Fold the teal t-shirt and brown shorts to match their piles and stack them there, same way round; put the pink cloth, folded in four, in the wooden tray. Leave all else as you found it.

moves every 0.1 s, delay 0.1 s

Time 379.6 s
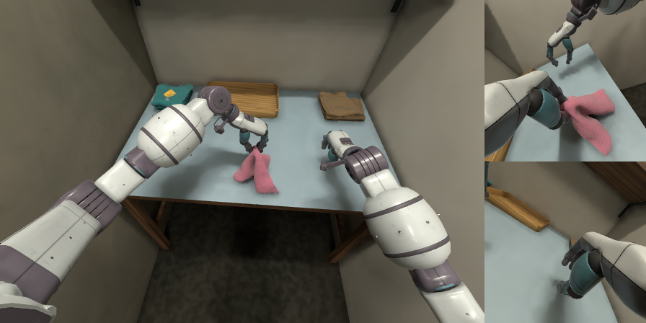C551 R580657386503594534509466594040t521528653i530589655m505589654e615639237 L511654392506600495401506485000t521452652i529431655m505434653e409618312

L500515521
L501514521
L500513521500500500500
L501512521499500500500
L501512520
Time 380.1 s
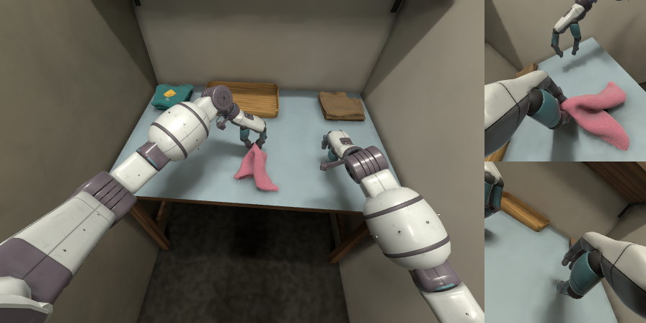C551 R580657386503594534509466594040t521528653i530589655m505589654e615639237 L512662403507600493401505485000t521452652i529431655m505434653e418616317

L501511519
L500511518500500500500
L500511517
L500509516
L500508515
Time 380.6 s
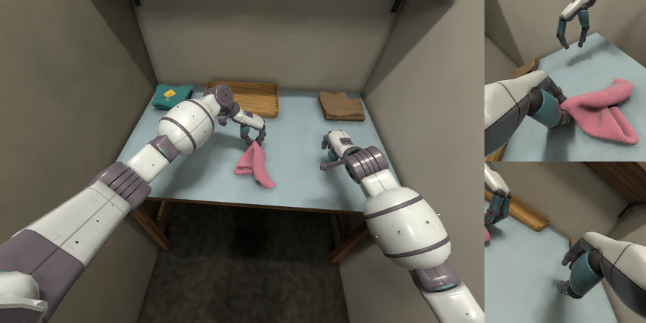C551 R580657386503594534509466594040t521528653i530589655m505589654e615639237 L512668413507599492401505485000t521452652i529431655m505434653e426613322

L500508513
L499507512
L500506511
L500506510
L500505508
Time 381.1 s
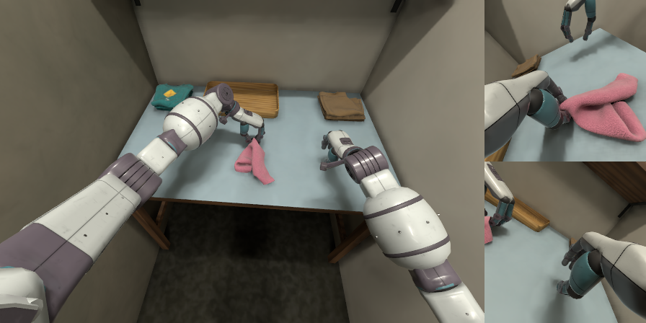C551 R580657386503594534509466594040t521528653i530589655m505589654e615639237 L512671419507599492401506485000t521452652i529431655m505434653e432611325

L500502505
hold
hold
hold
L500501501t502486496i500512496m501502499
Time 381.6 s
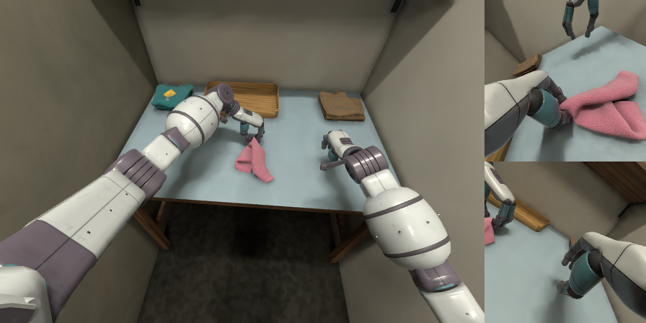C551 R580657386503594534509466594040t521528653i530589655m505589654e615639237 L512673421507599492401505485000t521452652i529431655m505434653e434609326

L500501502t502493498i500506498m501499500
L501500503t501504501i500497500m500493501
L500499503t500503501i500498500m500495501
L500500502t501507501i500495500m500492501
L500500502t501505501i500497500m500498501
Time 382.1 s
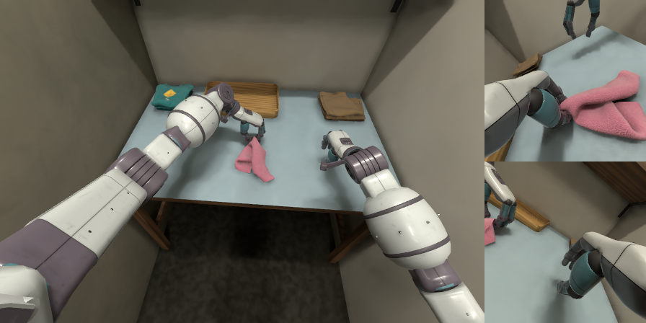C551 R580657386503594534509466594040t521528653i530589655m505589654e615639237 L512673423507599492401505485005t521454653i530429655m506429654e435608327

L500500502t501506500i500495500m500496500
L500500503t500501500i500499500m500499500
Lt500503500i500497500m500496500
L501499502t500501500i500499500m500499500
L501499503t500504500i500496500m500496500
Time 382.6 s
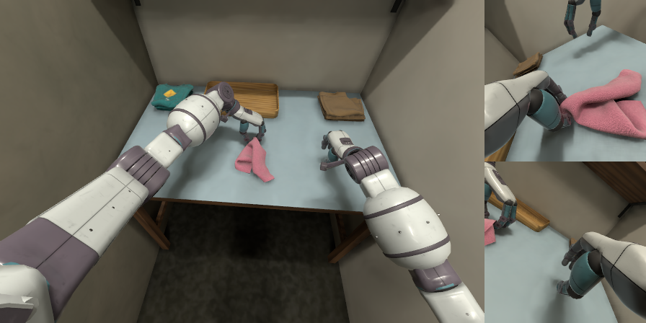C551 R580657386503594534509466594040t521528653i530589655m505589654e615639237 L512673424507599492401505485016t522460653i530424655m506424655e436607327

L500499503t500501500i500499500m500499500
L500497505t500504500i500496500m500496500
L499493507t500501500i500499500m500499500
L498489510t500504500i500496500m500496500
L496489510500499500500t500501500i500499500m500499500
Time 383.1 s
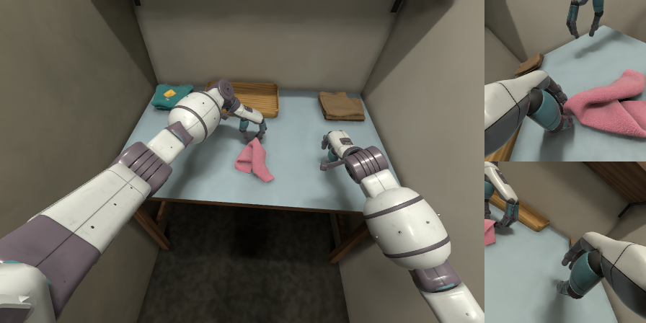C551 R580657386503594534509466594040t521528653i530589655m505589654e615639237 L512671426507599492401505485023t521464653i530420655m506420655e439604330

L495488508t500504500i500496500m500496500
L492489504501498500500t500501500i500499500m500499500
L489489501502497501500t500504500i500496500m500496500
L487488500502496501500t500501500i500499500m500499500
L485487500502496500500t500504500i500496500m500496500e476503496
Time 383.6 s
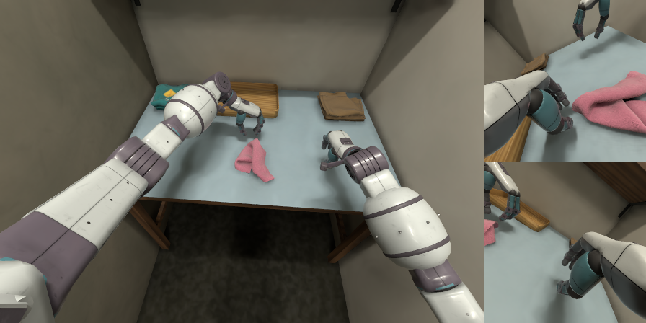C551 R580657386503594534509466594040t521528653i530589655m505589654e615639237 L508665429506600494402505481031t521467653i530416655m506416655e433604329

L483487500501496500500t500501500i500499500m500499500
L480489499501496500500t500504500i500496500m500496500
L479490498502496500500t500501500i500499500m500499500
L477491497502496500500t500504500i500497500m500496500
L476491496501496500500t500504500i500497500m500496500
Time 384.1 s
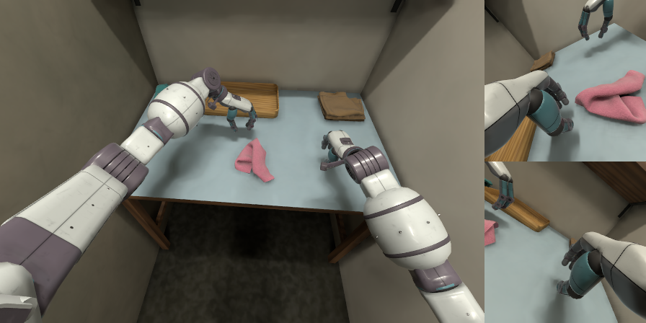C551 R580657386503594534509466594040t521528653i530589655m505589654e615639237 L498658429506600498404505474037t521470653i530413655m506413655e419606325

L475492496501496500500
L475495495501497501500t500501500i500499500m500501500
L476497495501497501500t501501500i500499500m500500499
L479497495501497500500
L482499494501498500500m500499500
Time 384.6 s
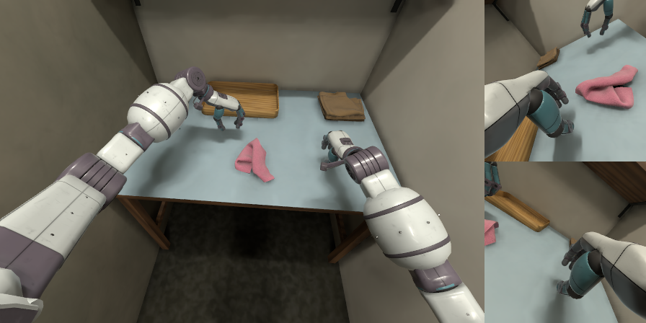C551 R580657386503594534509466594040t521528653i530589655m505589654e615639237 L486655427505600501405505468043t521474653i530410655m506411655e410608321

L485499496
L492499498500499500500
L497500499
hold
hold
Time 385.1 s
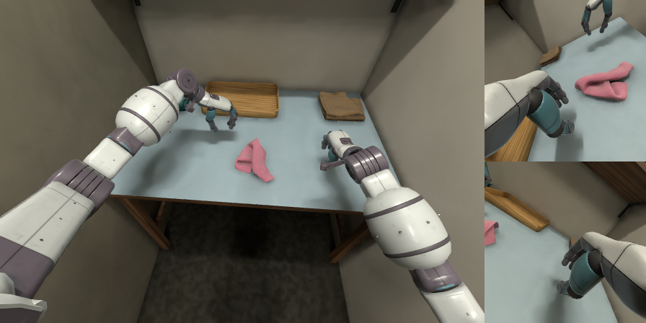C551 R580657386503594534509466594040t521528653i530589655m505589654e615639237 L480654425505600502406505466044t522474653i530409655m506409655e404609318

R495499499500499500500i500499500m500499500 L502500501500501500500i500501500
R489499498499499500500t500501500 L504501501m500501500
R485499498498499500500e499500505 L506500501500502500500
R484499498498498500500i500499500m500499500e498500506 L506500501500502500500i500501500
R483498498498498500500t500503500i500498500e496501506 L508500501500502500500t500499500
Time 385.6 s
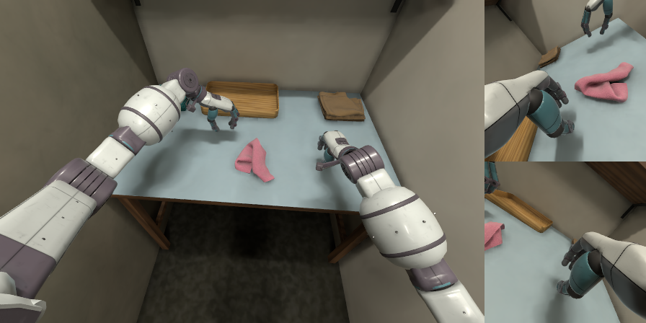C551 R575657385503595532507468594039t521529653i530588655m505588654e614640239 L482654426505600502405505468043t522474653i530410655m506410654e406608319

R480499497498498501500t500501500i500499500 L509501501500503500500
R479499497497498500500t500502500i500499500 L510500501500503500500m500501500
R478499497497498500500t500500501m500499500 L509500502500503500500t500499500i500501500
R477499497497498500500t500502500i500498500 L510501502500503500500
R476499497497498500500t500501500i500499500 L511502502500504500500t500499500i500501500m500501500
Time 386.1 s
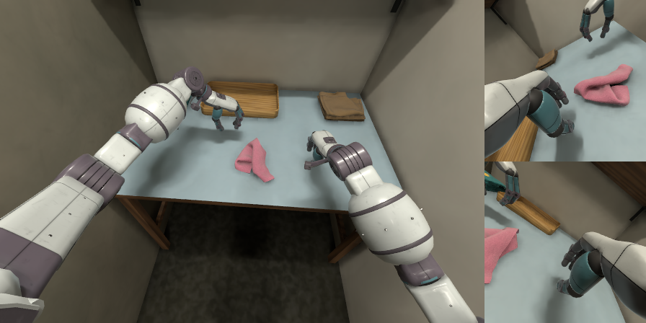C551 R563656384501596528503472596035t521530654i530586655m506587654e610641243 L487655426505600501404505473041t522473653i530412655m506411654e410607322

R476499497496498500500m500499500 L512502501500504500500t500497500i500503500
R476499496496497501500i500499500m500499500 L512502501500504500500t500499500i500501500m500501500
R477499497496497501500t500502500 L512502501500504500500t500497500i500502500m500501500
R478499497496496500500t500506499i500496500m500499500 L513502501500504500500t499499500i500500499m500501500
R478500497497493499500t499500500i499500500m500501500 L513502501500504500500i500500499m500501500
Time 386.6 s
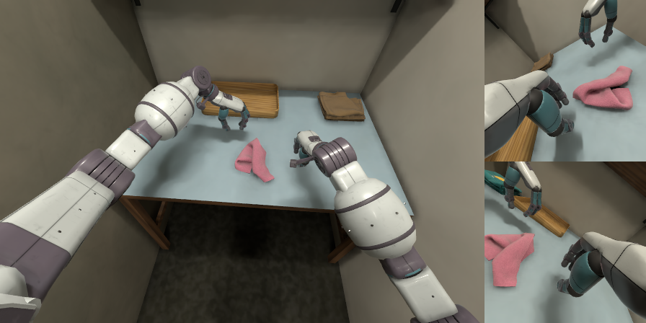C551 R551656382500598521498479598031t522533653i530584655m506585654e605643248 L494656427505600501402506481037t522471653i530414655m506413654e417606325

R478501497497489499500t500499500i500499500m500499500 L512503501500504500500i500501500m500501500
R478501497497486500500i500501500m500498500 L513503501500504500500i500500501m500501500
R479501497497486500500t500499500m500499500 L513503501500504500500t500499500i500499501m500501500
R479502497497486500500m500498500 L513503501501505500500t500498500i500500499
R478503497497485500500t500501500i500499500 L513503501501505500500t500499500i500501500m500501500
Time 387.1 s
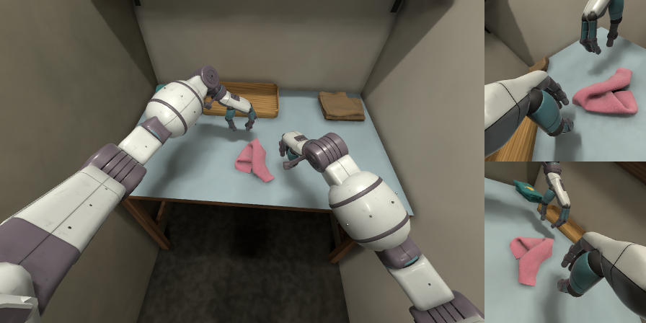C551 R539657380497599516475484596031t521532653i530583655m506584654e607640254 L500658427506600501401506489036t521470653i530414655m506414654e424605327

R479504497497485500500t500503500i500498500m500499500 L513503501500504500500
R482503498497485499500t500501500i500499500 L514505500500504500500t500499500m500501500
R484504498497485499500 L515506499500504500500i500501500
R486504499497485500500m500499500 L515506500500504500500
R489504499497485500500 L515506500500504500500
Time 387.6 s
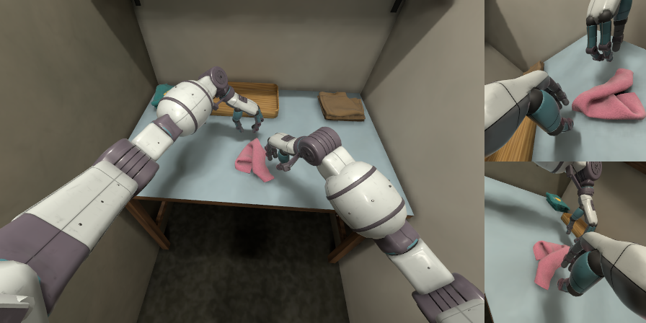C551 R529659378496599510450489586029t522534653i530582655m506583654e610635262 L508660427506600500400506497033t521469653i530415655m506415654e432603330

R492504499497485500500 L514506500500504501500i500501500
R494504500498486500500 L512508499500504500500
R495505499499486500500m500501500 L509508500500504500500
R496505499499486500500m500500501 L505508500500503500500
R497505499499486500500 L503507500500503500500
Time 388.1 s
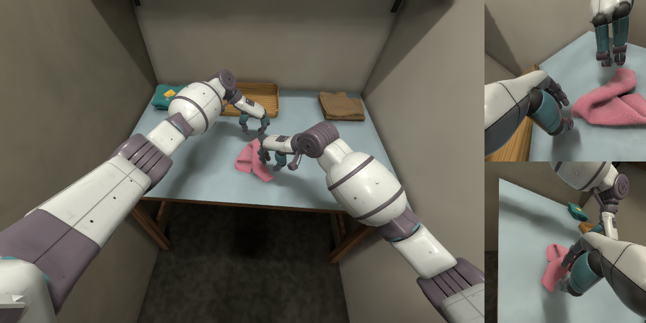C551 R525661378495600506429492570029t522534653i530582655m506583654e613630268 L513664427506600500400506504033t521469653i530416655m506415654e440601332

R497505500499486500500m500499500 L501510500
R497506500499487500500 L501511500
R498507500499487500500t500501500i500499500 L500511500
R498508499499488500500 L499511500
R498507499499488499500 L499509499
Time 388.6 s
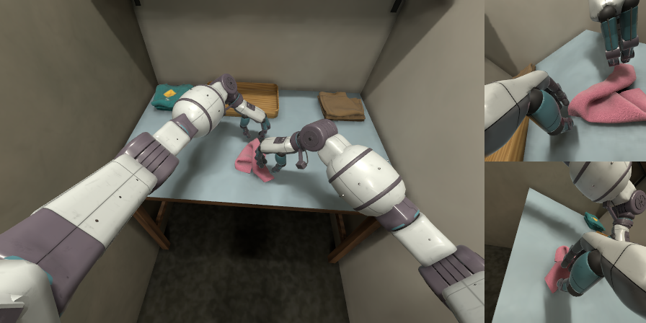C551 R524665377494600504414493550027t522534653i530582655m506582654e614627273 L514670427506600499400506505033t521469653i530416655m506415654e443601332

R498507500500489499500 L499508499
R499508501500490500500 L499506498e495502499
R500510500499490500500 L500505497e494503498
R500511500499492500500 L499503496e494505497
R500512500500494500500 L500502496e495504496
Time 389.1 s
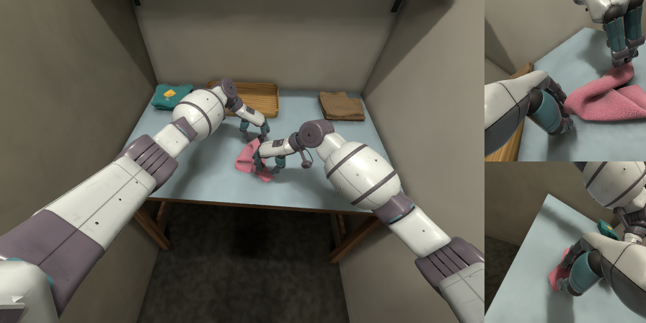C551 R523669377495600502406494533027t522534653i530581655m506582654e612625276 L513673425505600499400505505033t521469653i530416655m506415654e441603331

R500515500500496499500 Le497503497
R500516500500497499500 L500501498500500500500
R500514500
R500511500 L500500500
R500506500
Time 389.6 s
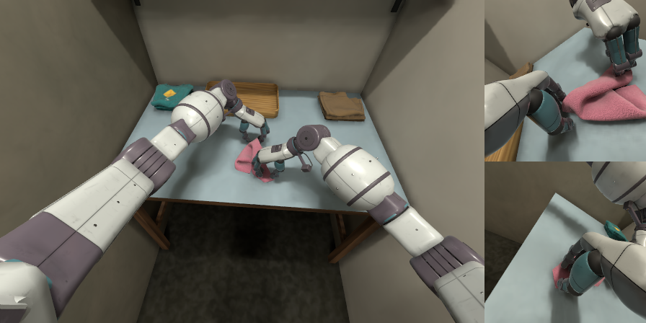C551 R523676377495600502404495529026t522534653i530581654m506581654e610626276 L513673425505600500400505505033t521469653i530416655m506415654e440604330

hold
hold
hold
hold
hold
Rm500500501
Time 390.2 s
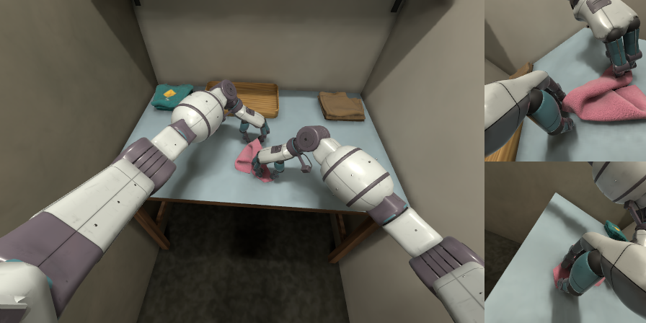C551 R523676377495600502404495529026t522534653i530581654m506581654e610627277 L513673425505600500400505505033t521469653i530416655m506415654e441604330

L500500502
hold
L501499501
Rt499501500
L500500500
R500503500t500501500m500499500 Lt500498500i500502500m500503500
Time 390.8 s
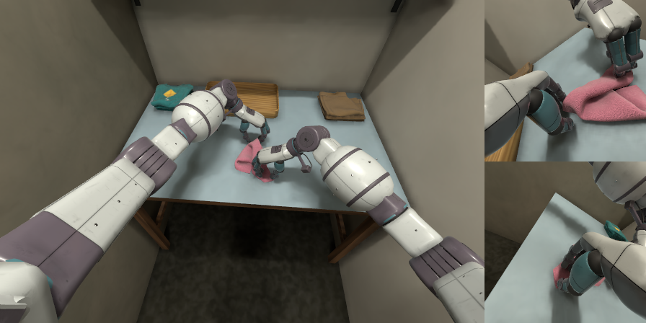C551 R523676377495600502404495529026t521535653i530581654m506581655e610627277 L513673425505600500400505505033t521469653i530416655m506415654e441603330

R499503500t501507498i500496499m500497499 L500501500t500495499i500504499m500501500
Rt501514497i500491498m500495499 Lt500499500i500502500
R499503501t502520494i500487496m501493497 Lt500497500i500502500m500503500
R499502501 L500500500t500497500i500503500m500505500
Rt501511497i500492498m500495499
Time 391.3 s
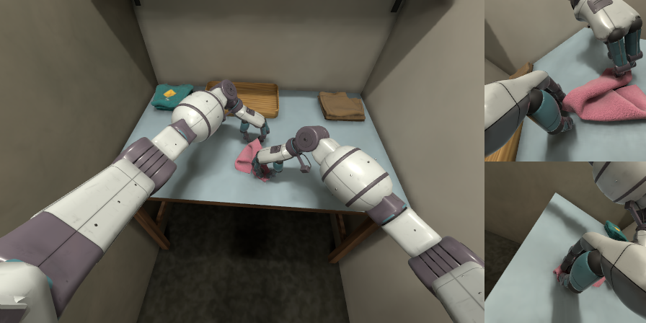C551 R523677377495600502404495529001t523551649i530571652m506574652e610627277 L513673425505600500400505505025t522465653i530419655m506419654e441603330

R499501500 Lt500496500i500504500m500505500
R499501500 Lt500497500i500502500m500501500
R499502501t501506498i499494498m500497500 Lt500491498i500505499m500502499
R499502501t501506498i499494499m500496500 Lt500499500i500502500m500502500
Rt501506498i500494499 Lt500497500i500504500m500504500
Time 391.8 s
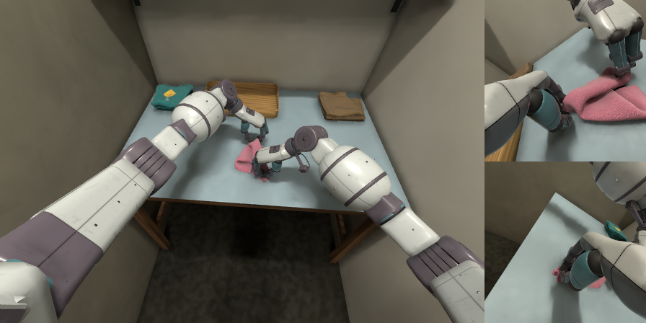C551 R522677377495600502404495529000t522555649i530568651m506571652e609627277 L513673425505600500400505505014t522458652i530425654m506423654e441604330

R499501501t501507498i500494499m500497500
R499502501t501508498i500493498m500497500 Lt500498500i500504500m500504500
R499502501m500497499 Lt500497500i500503500m500504500
R499502501t502509497i500492497m500497499 Li500504500m500504500
R498502501t502510496 Lt500497500i500504500m500505500
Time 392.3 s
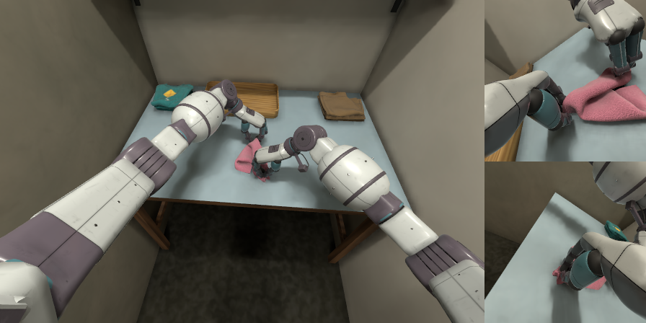C551 R521676378495600502404495529000t522554650i530567653m506567652e609627278 L513673425505600500400505505006t522456653i530429654m506429654e441604330

Lt500497500i500504500m500505500
Lt499497500i500504500m500505500
Ri499491497 Lt499497500i500505500m500505500
Rt502510497 Lt500496500i500505500m500505500
Lt500495500i500506499m500505500
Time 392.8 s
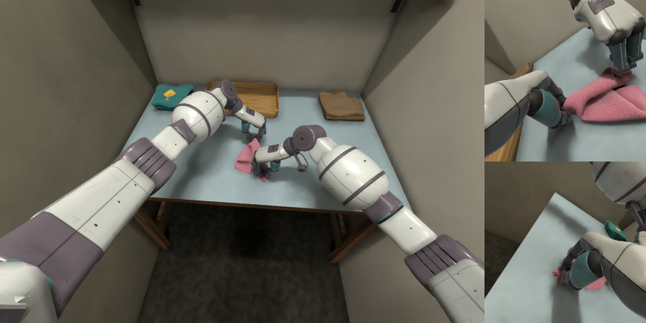C551 R521676378495600502404495529000t522555650i530567653m506565651e609627278 L513673425505600500400505505000t521454654i530434655m506436655e441604330

Rm500499500 Lt500494500i500506499
Rt502511496m500498500 Lt501491498i500508498m500502499
Ri499490496 Lt502482494i499514495m500506497
Lt502474490i499520492m501509495
Rt502511496 Lt503473490
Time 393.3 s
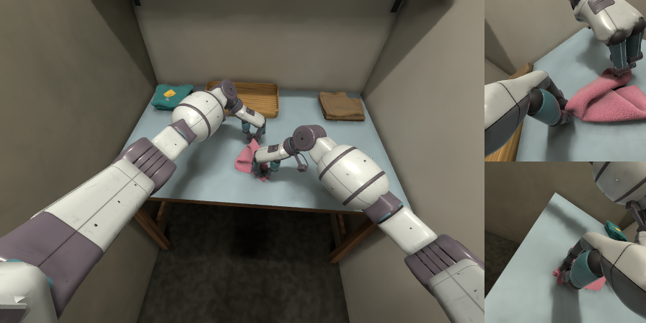C551 R521676378495600502404495529000t521555650i529567653m506564652e609627278 L513673425505600500400505505000t521455655i530437655m506441654e441604330

hold
Lt503473490
Li495515494m500505498
L500501500
hold
Li497516493
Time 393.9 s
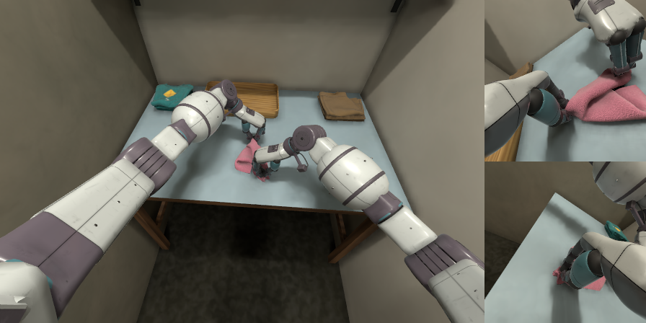C551 R521676378495600502404495529000t521555650i529567653m506564651e609627278 L513673425505600500400505505000t520453654i532438655m506443653e441604330

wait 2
R500500500 L500499500501500500500
R501498500500501500500 L500496500502500500500
R501495500 L500494499503500500500
R501492500500502500500i500489496 L500492499503500500500
R501490500 L499491498504500500500
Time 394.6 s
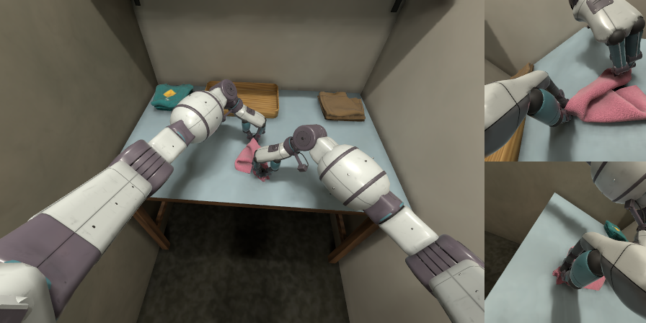C551 R521675378495600502405495530000t521555650i529568653m506564652e609626278 L513672424505600503400505505000t520452654i533437655m506443653e437605329

R501490500500502500500m501498500 L500489498504500500500
R501489500t503511496 L500489498504500499500
R501488499500502500500t500492503i501502501m500503502 L500489498505499499500
R502488500500502500500t500496503i501498501m499500502 L499489498505499499500
R501488499500502500500 L499488498505500500500
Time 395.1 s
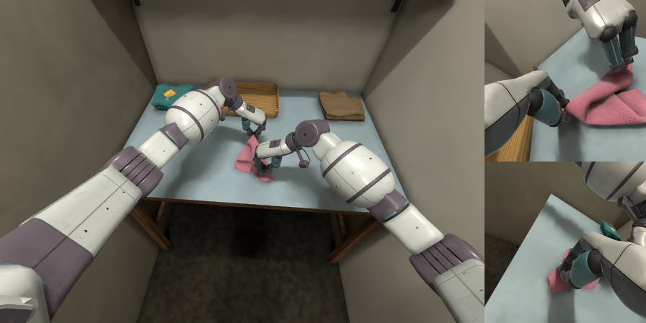C551 R522669378495600502406495534000t521553651i530568654m506565653e611625278 L513666424506599511400505505000t520452654i533437655m506443653e430609326

R501487500500502500500i500496500m500499501 L500487498505500500500
R501488500499502500500t501507498i499495498m501498499 L501489497505500500500
R501490500t502516495i499490496m501495498 L500491498504500499500
R501495500500501500500t502517494i499489496
Rt502509497i500494498m500497499
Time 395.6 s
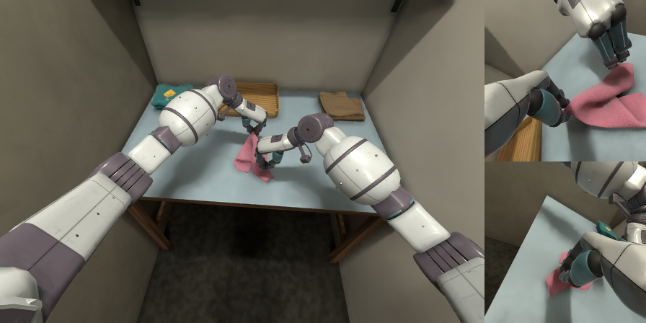C551 R522663378495600502407495536000t521553653i530565654m506563654e613624278 L513659423506598520400506505000t520452654i533438655m506443653e425610324

Rt501501500i500498500m499500500 L500501500
Rt501500499i500499499
hold
Rt501501499i500498499m501500500
Rt501503500m501500500
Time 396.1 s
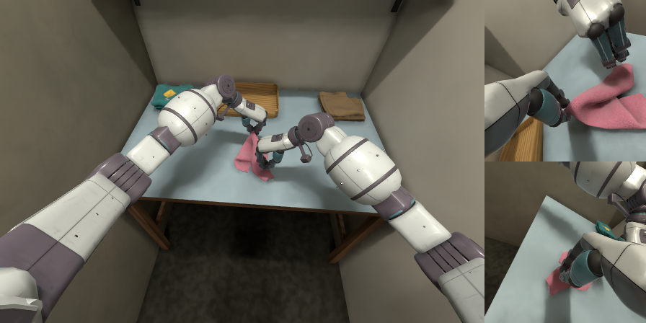C551 R522663378495600502407495537000t521551653i530566654m505563654e613624278 L513659423507598520400506505000t520452654i533438655m506443653e425610324

Rt501503500
R500501500t501502500
R500503500500499500500t500499500i500501500m500503500
R500505501t500496500i500502500m500504500
R500506501500498500500t500492500i500507500m500508500
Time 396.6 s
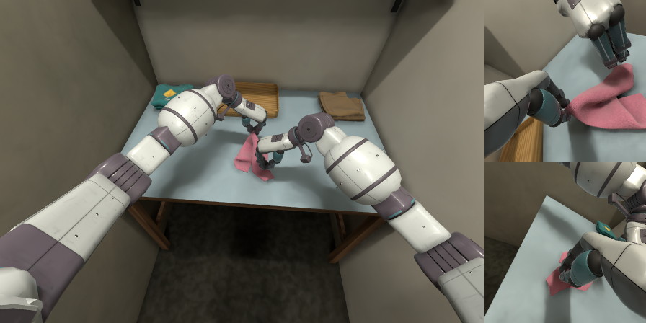C551 R522663378495600502407495536000t521551653i530567655m506565654e612624278 L513659423507598520400506505000t520452654i533438655m506443653e425610324

R500507501500498500500t501496500i500502500m500503500
R501507501500498500500t501495500i500504500m500505500
R501508501500498500500
R500509502500497500500t500495500i500505500m500506500
R500510501500497500500t500498500i500503500m500503500
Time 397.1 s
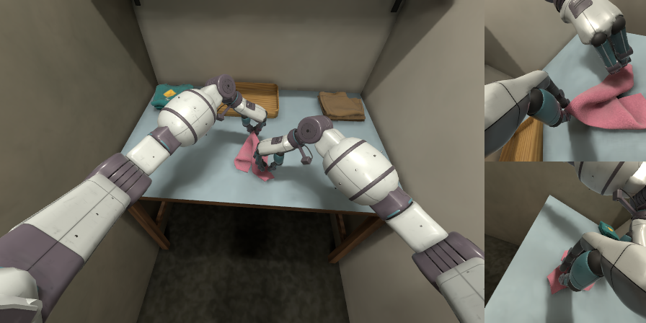C551 R523667378495600502406495533008t521544653i530572654m506572654e611625279 L513659423507598520400506505000t520452654i533438655m506443653e425610324

R500509501500498500500t500495500i500505500m500505500
R500510500500498500500t500493500i500507500m500507500
R500509500t500490500i500509500m500509500
R500509500
R500508500
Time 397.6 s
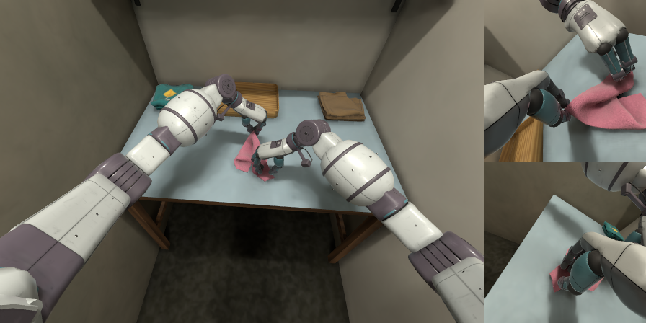C551 R523672378495600502404495529024t521536653i530580654m506580654e610625279 L513659423507598520400506505000t520452654i533438655m506443653e425610324

R500508500
R500508500
R500507500
R500505500
R500503500
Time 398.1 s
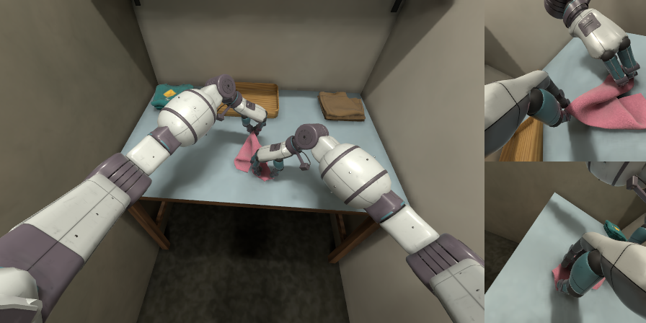C551 R523676379495600502404495529032t521532653i530584654m506584654e609626278 L513659423507598520400506505000t520452654i533438655m506443653e425610324

Ri499501500m499501501
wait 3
R500503500
R499503500500500501500t501508498i500496499m501498499
R498502501t502516497i500491498m501495499
Rt502521495i500488497m501494498
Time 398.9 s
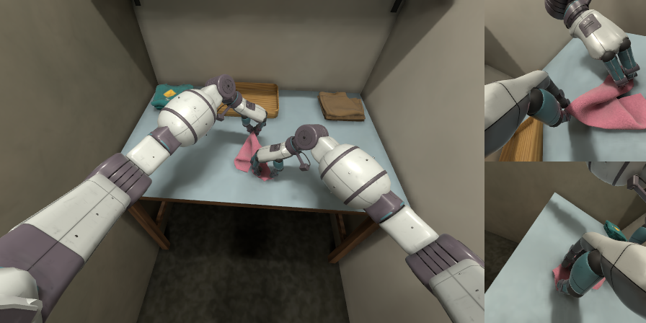C551 R522676379494600502404494529028t521534652i529582654m506583654e609627278 L513659423507598520400506505000t520452654i533438655m506443653e425610324

R498502501500500501500m500494499
Rt501510497i500492498m500495499
R498501500500501501500t501506499i500494499m500496500
Rt501506499i500494499m500496500
R498502500500500501500t501507498i500493498m500496499
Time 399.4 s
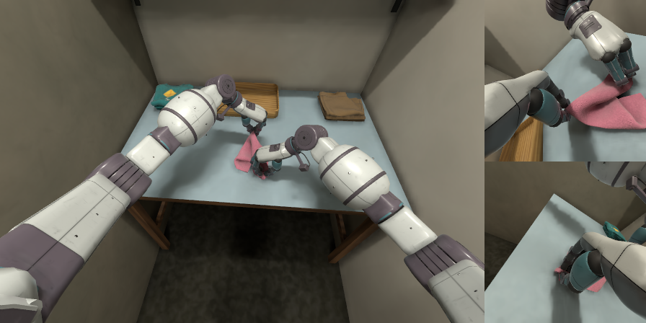C551 R521676379493600502405492530004t523550649i529573652m506576653e608627278 L513659423507598520400506505000t520452654i533438655m506443653e425610324

Rt501508498i500492498m500496499
R498502500501500502500t501508497i500491497m500496499
R498501500501500502500i500491498
R498501500500500502500t501509497m500497500
R498501501500500502500i500491497
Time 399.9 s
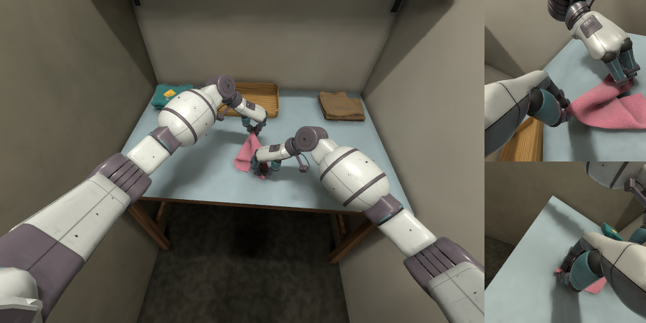C551 R520676379490599503405490529001t523551650i530572653m506572652e608628277 L513659423507598520400506505000t520452654i533438655m506443653e425610324

R498502501501500502500t501510497i500490497m500497500
R498502501501500502500t501511497
hold
R499502500500500501500t501512496i499489496m500498499
Rm500497499
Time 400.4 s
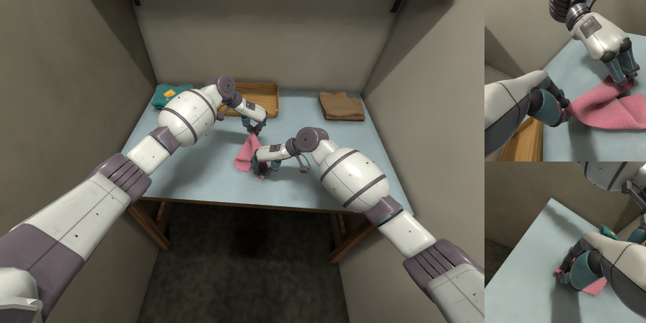C551 R520676380487599504405486529000t523551651i530572654m506569652e608629276 L513659423507598520400506505000t520452654i533438655m506443653e425610324

Rt501512495
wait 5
R500498500 L500498500501500500500
R500494500500501499500 L500495499502500500500
R500490500 L500492498503500500500
R500487499499502499500 L500491498504500500500
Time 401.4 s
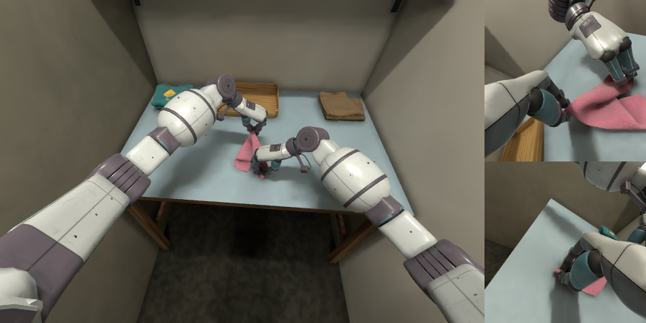C551 R520675379488599505405487530000t522551650i529572653m506568652e608628276 L513658423507597521400506506000t520452654i533438655m506443653e423610323

R501485499499502499500 L501490497505499500500
R501484499499502499500 L502489497505499500500
R502482499500502498500 L502488497505500500500
R502481499500502498500 L501487497504500500500
R501480499499502498500 L501486497504499500500
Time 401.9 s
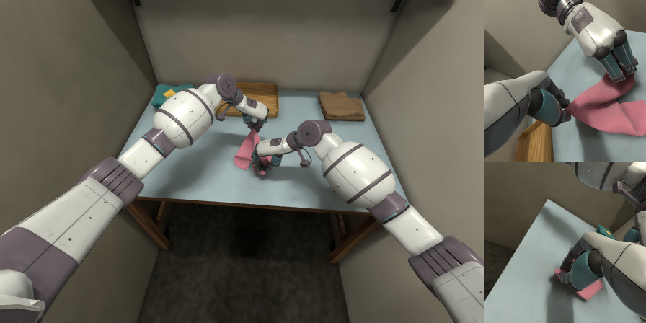C551 R520666379490599504406489533000t522551650i529572653m506568652e611625277 L514652422507595530400505505000t520452654i533438655m506443653e419611321

R501480498499503499500 L502485497503499500500
R501478497499503499500 L502484497503499500500
R502478496499503499500 L502484497503499500500
R502477496500504500500 L503484497503499500500
R503477495500504500500 L503483497503500499500
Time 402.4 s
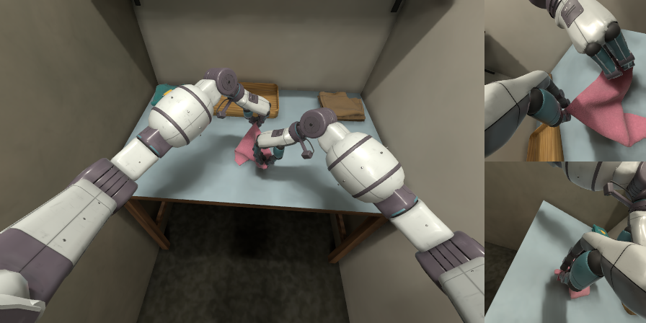C551 R521656378492600503408492538000t522551650i529572653m506568652e613623278 L515644421506593535400505504000t520452654i533438655m506443653e416611321

R502476494499503500500 L503482497503499500500
R502475494499503500500 L503482496504499500500
R502476493500504499500 L504482496504499500500
R502477493500504499500 L503483497503499500500
R502476494499504500500 L503482497503499500500
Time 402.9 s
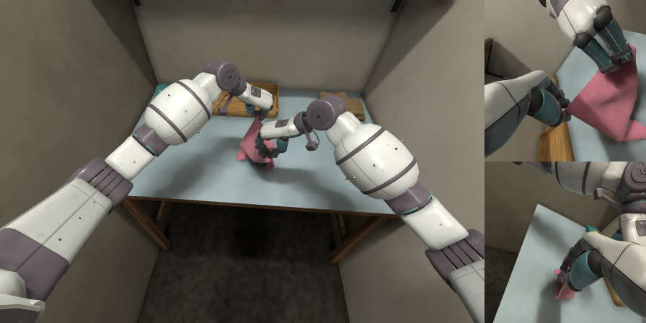C551 R522642374494600504411492545000t522551650i529571653m506568652e618619278 L517634419506591542400505502000t520452654i533438655m506443653e414610321

R502476494499503500500 L503483497
R502477495500503499500 L503484497502500500500
R502477495500503499500t502512496 L503483497502500500500
R502478495499503500500 L502484497502499500500
R502479496499503500500 L502484498
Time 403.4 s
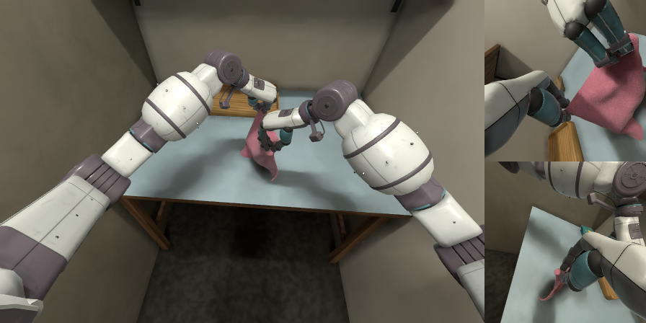C551 R523630372495600504414493550000t522551650i529571653m506568652e620617280 L518625418505589546400505502000t520452654i533438655m506443653e413608322

R501480496499503500500i500488496 L503485498501500500500
R501481496500503499500t502513495m500497499 L503486498502500500500
R501483496500502499500 L502487498
R501483497500502500500 L501488498501499500500
R501484497499502500500i500488496 L501489498501499500500
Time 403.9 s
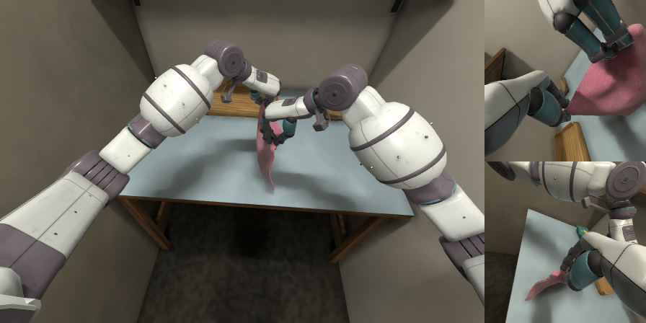C551 R524620369496600503416494554000t522551651i529571654m506568652e621613282 L519617416505587548400505501000t520452654i533438655m506443653e412606323

R501487497499502500500 L502491498
R500489498 L502492499501500500500
R500491499500501500500 L502493499
hold
L500498500
